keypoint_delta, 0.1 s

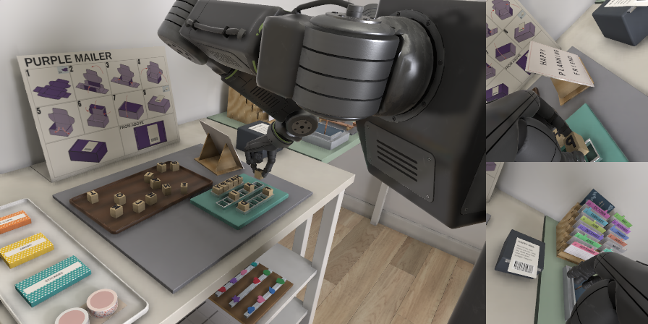R 252 225 964, 0 100 0, -37 0 93, 81, tips 13 -10 103, 18 89 104, 3 90 105, -11 90 102, -24 88 86. L 77 407 806, 0 100 0, 78 0 -63, 8, tips 12 -25 104, 13 -52 105, 5 -38 53, -9 -36 47, -18 -35 43. Base. Camera 1275, 4 43 90, 100 -9 0

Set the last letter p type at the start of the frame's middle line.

R500500500500500500500500500 L502518501490499502502499492t502488496i502511496m500500500r500500500l500500500 B500500500
